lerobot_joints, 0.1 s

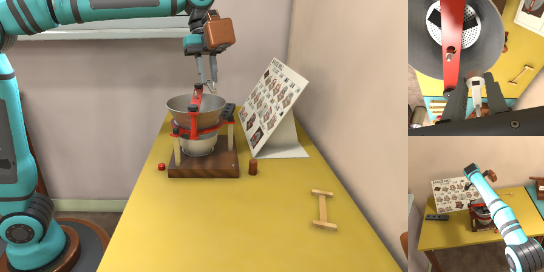R joints 43 1 87 -21 90 83, 456 -477 265, -22 -29 -93, 80 -60 -1, 25. Base. Camera -187 -900 455, 74 51 -43, 56 -83 -2
{"j1.pos": 42.9, "j2.pos": 1.2, "j3.pos": 87.0, "j4.pos": -21.2, "j5.pos": 89.8, "j6.pos": 83.3, "grip.pos": 22, "forward.pos": 0.0, "left.pos": 0.0, "turn_left.pos": 0.0}

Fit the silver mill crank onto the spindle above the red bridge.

{"j1.pos": 40.4, "j2.pos": -0.4, "j3.pos": 88.2, "j4.pos": -23.6, "j5.pos": 94.8, "j6.pos": 95.0, "grip.pos": 0, "forward.pos": 0.0, "left.pos": 0.0, "turn_left.pos": 0.0}
